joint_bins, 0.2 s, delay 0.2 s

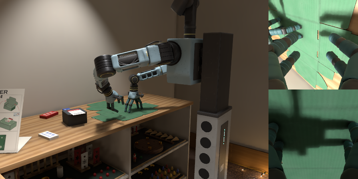R joints 67 21 -90 69 72 -74 -35, 522 -99 776, 0 0 -100, 7 100 0, 112, tips 19 -66 131, 19 66 131, -19 66 131, -19 -66 131. L joints 76 47 -103 90 119 -39 -73, 498 95 841, 7 -66 -75, 8 75 -65, 50, tips 19 33 131, 19 -33 131, -19 -33 131, -19 33 131. Torso joints 705. Base. Camera -538 1192 1230, 62 -76 -18, -77 -63 0

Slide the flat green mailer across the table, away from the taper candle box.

125 136 127 143 126 130 133 255 128 128 128 128 128 128 128 128 128 128 128 128 128 128 128 128 128 128 128 114 128 128 128 128 128 128 128 128 128 128 128 128 128 128 128 128
